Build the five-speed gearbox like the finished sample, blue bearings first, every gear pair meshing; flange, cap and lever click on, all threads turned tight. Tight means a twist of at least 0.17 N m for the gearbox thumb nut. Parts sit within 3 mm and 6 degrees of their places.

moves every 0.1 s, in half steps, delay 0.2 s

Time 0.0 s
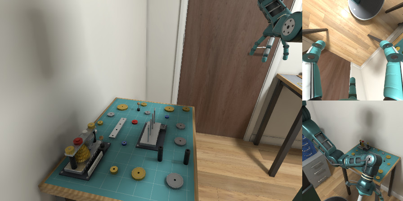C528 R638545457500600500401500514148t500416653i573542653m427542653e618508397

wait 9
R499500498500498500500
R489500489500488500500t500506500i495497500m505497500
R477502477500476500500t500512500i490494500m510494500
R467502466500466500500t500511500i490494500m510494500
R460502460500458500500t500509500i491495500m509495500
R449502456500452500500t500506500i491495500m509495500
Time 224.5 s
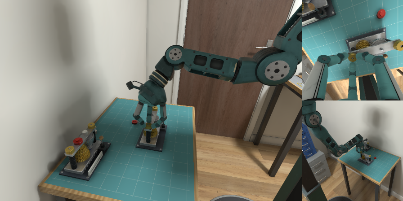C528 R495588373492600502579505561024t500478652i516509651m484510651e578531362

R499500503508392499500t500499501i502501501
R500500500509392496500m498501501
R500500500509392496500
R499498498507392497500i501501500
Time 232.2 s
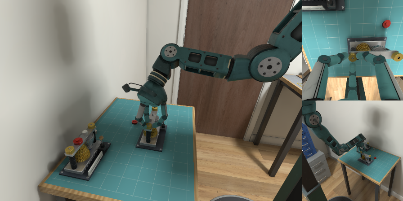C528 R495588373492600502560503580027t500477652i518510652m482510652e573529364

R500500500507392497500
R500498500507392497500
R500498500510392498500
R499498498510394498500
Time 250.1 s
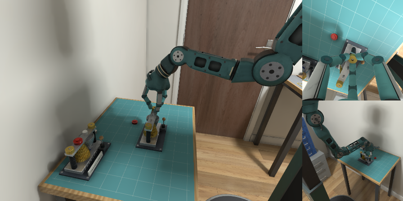C528 R501590403493600503595507469018t500483652i515509652m485508652e580533365

R499494503500494500500t500504498i496497498m505497498
R499490503502486499500t500499500i501500500m499500500
R499490503504458498500t500499500
R500494500503426497500t500498500i501501500m499500499
R502500499505404496500t500497500i501501500m499500499
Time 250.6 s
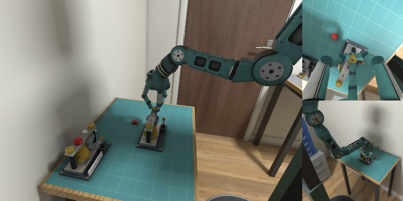C528 R501589403493600503596507473020t500482652i516509652m484509653e580533366

R500502500506394498500i502501500
R500502500506392498500
R500500500506390498500
R500500500507390495500m499500500
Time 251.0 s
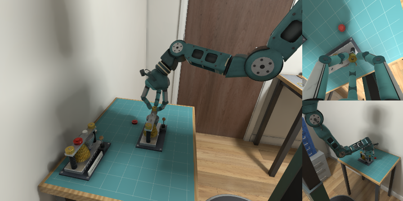C528 R501588403494600503593505535024t500479652i518510652m483510652e576531371

R498500501507392495500t500499500m498501500
R498500501505392496500i501500500
R499498498506392498500
R499498498507392497500t500499500
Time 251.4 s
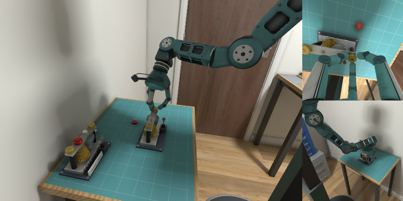C528 R501588403494600504540499592026t500479652i519511652m482511652e565524380

R500500500507394497500
R499500498507394495500
R499500498507392495500
R497498499507392497500
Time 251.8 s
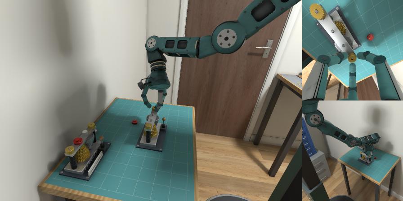C528 R501588403493600503462494592028t500478652i519511652m481511652e553514384

R499498498507394497500
R501500497507392497500
R500500500507392497500
R500500500507394497500
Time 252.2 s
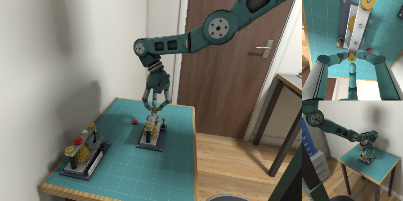C528 R501588403493600503408492538029t500477652i519511652m481511652e545509381

R500500500507392497500
R502500499509392496500
R502500499509392496500
R502500499507394497500
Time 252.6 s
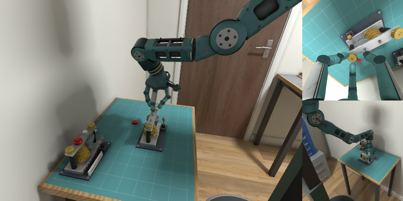C528 R501588403493600502405494470029t500477652i519511652m481511652e549515373

R502500499507394497500
R502500499507394497500
R502500499507392497500
R502500499508392499500
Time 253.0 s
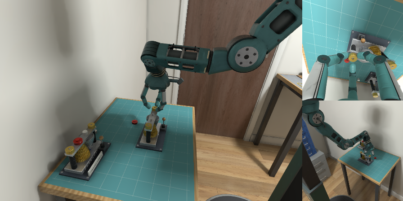C528 R501588403493600502464500407029t500477652i519511652m481511652e561525366

R502502499508394499500
R500502500507396497500
R501500502507398497500
R499498503506420500500
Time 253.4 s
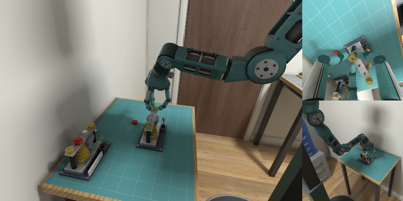C528 R501588403494600502541505409029t500477652i519511652m481511652e574531364

R499500503503458501500
hold
hold
R502500499
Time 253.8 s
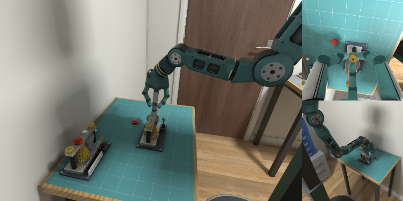C528 R501588403493600503583507445029t500477652i519511652m481511652e579533364

R502502499500504500500t500504500i496498500m503498500
R502506499500508500500
R502508499497528499500i496498500m503498500
R502504499496562500500t500504500i496498500m504498500
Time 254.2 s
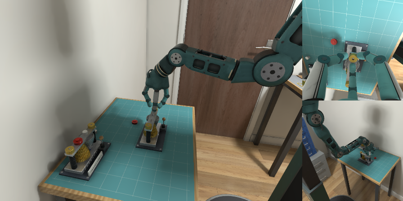C528 R501588403493600503583507445028t500478652i519511652m481511652e579533364

R499502498494588502500t500499500i500500501
R499500498494600502500t500503499i496497498m504498498
R500500500494606502500t500507496i490494494m509495495
R499500503494608502500t500513494i485491491m513492492
